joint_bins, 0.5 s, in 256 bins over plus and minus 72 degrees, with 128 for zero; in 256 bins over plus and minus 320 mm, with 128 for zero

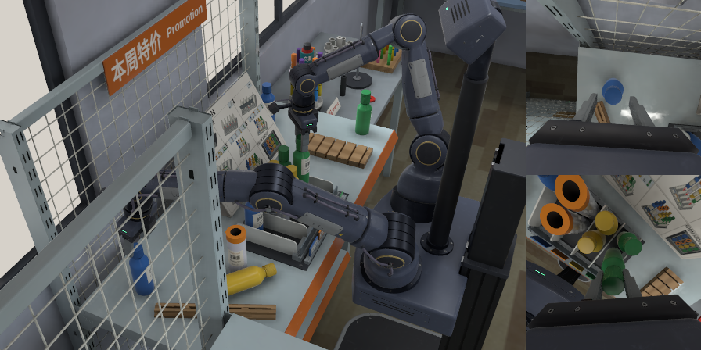R joints -3 24 26 99 -30 71 -4, 425 -108 211, 0 0 -100, 71 -71 0, 33. L joints 14 51 -4 37 -12 76 -17, 659 423 181, 20 0 -98, 1 -100 0, 58. Torso joints 541. Base. Camera -113 1234 1278, 35 -69 -64, -90 -43 -2

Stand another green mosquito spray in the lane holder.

129 136 123 137 121 112 133 0 129 132 127 130 128 121 129 135 128 128 128 128
